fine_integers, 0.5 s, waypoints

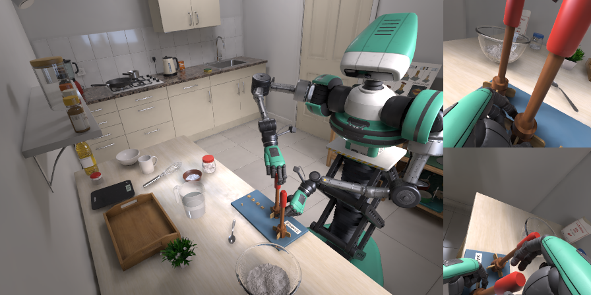R 443 -114 227, -2 2 -100, 52 86 1, 38, tips 15 20 124, 24 73 125, 6 74 125, -10 40 66, -22 39 60. L 436 -114 37, 51 -56 -65, -74 -67 -1, 20, tips 16 -23 124, 16 -72 125, 6 -45 63, -10 -43 56, -22 -41 51. Base. Camera 1086 430 855, -49 -72 -49, -79 60 -8
44268,-11405,22698,-8346,-30032,-227,3828,1456,2013,12420,2396,7299,12504,627,7383,12504,-955,4050,6592,-2158,3934,5981,43612,-11400,3724,23551,-10580,10969,2034,1582,-2281,12405,1622,-7171,12493,626,-4460,6295,-997,-4312,5573,-2179,-4147,5062,0,0,0

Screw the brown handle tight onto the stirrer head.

44248,-11712,22560,7045,-30477,-206,3827,1468,1974,12421,2392,7349,12501,664,7425,12503,-957,4019,6528,-2126,3933,5904,43660,-11358,3520,23578,-10587,10947,488,1794,-6276,10810,2149,-3006,10507,627,-4462,6286,-1009,-4338,5555,-2141,-4148,5061,-4,-9,0
